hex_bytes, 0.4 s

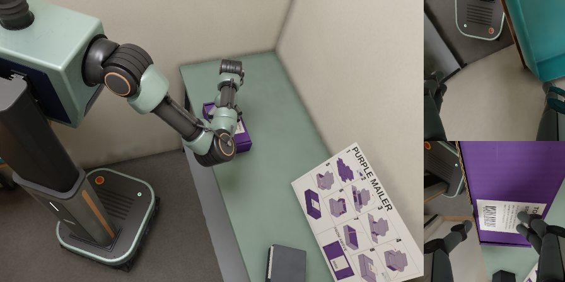R 145 1042 692, 1 96 -27, 94 8 32, 74, tips 0 -46 146, 12 45 147, -12 45 147. L -524 1058 843, 9 99 5, -98 8 19, 126, tips 0 87 139, 12 -86 139, -12 -85 140. Base. Camera 1136, 8 86 50, 100 -10 0

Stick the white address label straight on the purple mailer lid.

82672389D8008008006A98008008008008008008008008008058067FF800800800000800800800800800800800800800800800800
